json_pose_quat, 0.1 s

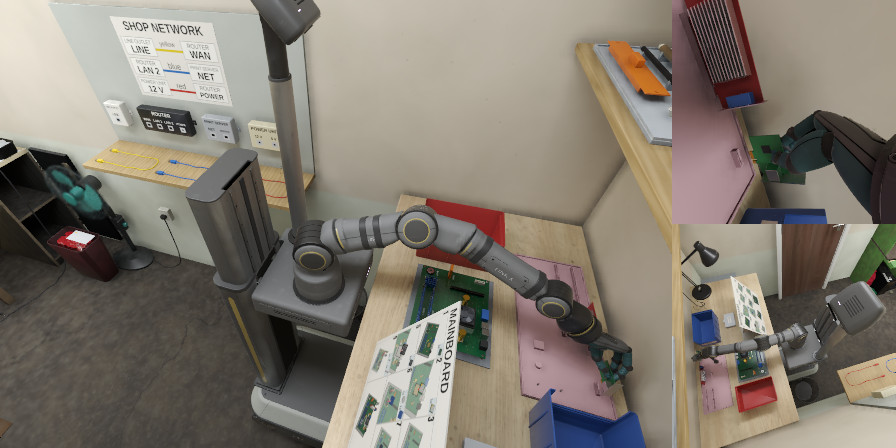R 756 -62 79, 30 -46 -84, 95 22 22, 0, tips 13 35 104, 19 43 105, 5 43 105. Base. Camera 317 -535 839, -25 68 -69, 95 32 -3
{"arm": {"position": [0.756, -0.062, 0.079], "rotation": [0.273, 0.620, 0.731, -0.080], "gripper": 0.000, "thumb": [0.013, 0.035, 0.104], "index": [0.019, 0.043, 0.105], "middle": [0.005, 0.043, 0.105]}, "base": [0.000, 0.000, 0.000]}

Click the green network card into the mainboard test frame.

{"arm": {"position": [0.735, -0.047, 0.122], "rotation": [0.280, 0.547, 0.787, -0.053], "thumb": [0.020, 0.073, 0.075], "index": [0.013, 0.020, 0.092], "middle": [0.003, 0.022, 0.090]}}
